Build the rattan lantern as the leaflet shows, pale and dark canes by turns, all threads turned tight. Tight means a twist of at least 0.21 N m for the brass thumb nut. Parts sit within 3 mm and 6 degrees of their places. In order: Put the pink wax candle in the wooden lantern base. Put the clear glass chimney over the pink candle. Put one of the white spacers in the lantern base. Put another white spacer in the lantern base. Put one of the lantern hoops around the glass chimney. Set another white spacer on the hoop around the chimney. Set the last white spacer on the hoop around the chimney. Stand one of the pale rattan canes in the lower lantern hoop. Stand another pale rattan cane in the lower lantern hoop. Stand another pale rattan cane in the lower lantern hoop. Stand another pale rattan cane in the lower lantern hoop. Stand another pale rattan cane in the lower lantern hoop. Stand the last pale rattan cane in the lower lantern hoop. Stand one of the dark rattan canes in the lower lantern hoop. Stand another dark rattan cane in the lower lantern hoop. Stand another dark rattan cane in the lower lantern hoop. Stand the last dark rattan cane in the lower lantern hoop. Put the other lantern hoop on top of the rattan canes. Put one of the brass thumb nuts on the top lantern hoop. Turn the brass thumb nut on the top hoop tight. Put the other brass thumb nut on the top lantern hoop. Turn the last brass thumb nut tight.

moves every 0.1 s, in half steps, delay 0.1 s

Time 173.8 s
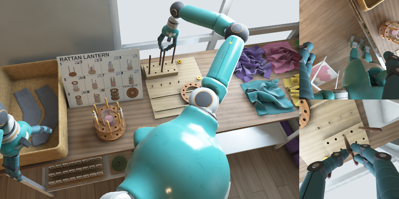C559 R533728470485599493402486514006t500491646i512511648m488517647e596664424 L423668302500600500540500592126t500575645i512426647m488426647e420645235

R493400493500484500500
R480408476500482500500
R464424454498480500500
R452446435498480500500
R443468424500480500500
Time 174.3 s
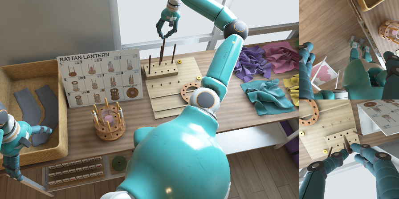C559 R529702464486599491401486498006t500491646i512511648m488517647e593660424 L423668302500600500540500592126t500575645i512426647m488426647e420645235

R439478420500482500500e478484504
R437482418498484500500
R437482418500484500500
R437484418500482500500
R437482420498482500500
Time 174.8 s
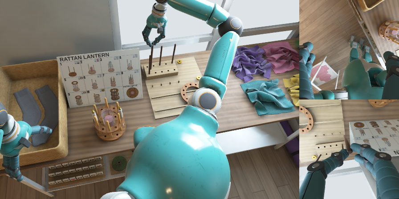C559 R512695442489599489403487481006t500491646i512511648m488517647e587657426 L423668302500600500540500592126t500575645i512426647m488426647e420645235

R437482420498482500500
R439482418500484500500e445480503
R439482418500484502500e440476502
R437482418498482502500e436476500
R437482418498482500500
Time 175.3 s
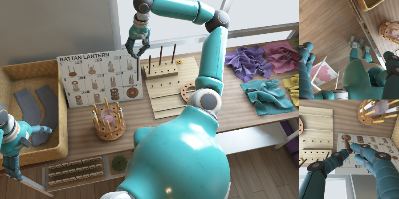C559 R495690420491599488407487465006t500491646i512511648m488517647e572652428 L423668302500600500540500592126t500575645i512426647m488426647e420645235

R437480418500484500500
R439484420500484500500
R439482420498482500500e421476483
R439482418498482502500e424474477
R437482418500484502500
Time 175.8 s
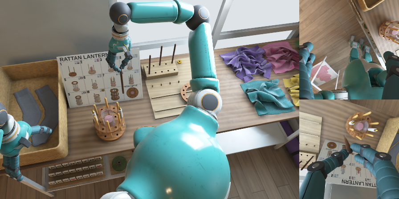C559 R478685397494599486414487450006t500491646i512511648m488517647e550646425 L423668302500600500540500592126t500575645i512426647m488426647e420645235

R437482418500484500500
R439482418500482500500
R439488420500482502500e424482455
R443510426500480502500
R452538437500480500500
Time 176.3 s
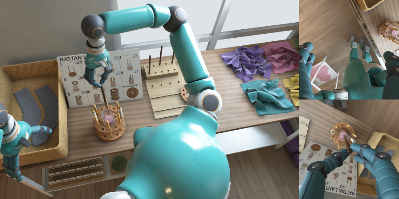C559 R460680374496599485424487437006t500491646i512511648m488517647e527640415 L423668302500600500540500592126t500575645i512426647m488426647e420645235

R471572463498480500500
R489588487498482502500e479538512
R500580500500488502500e493532515
R502556500500494502500e497522512
R500532500500496500500
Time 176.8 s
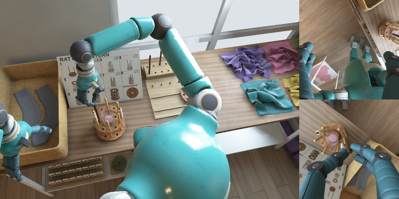C559 R453698365498599484435487425006t500491646i512511648m488517647e517648413 L423668302500600500540500592126t500575645i512426647m488426647e420645235

R500516502
R500504500
hold
hold
hold
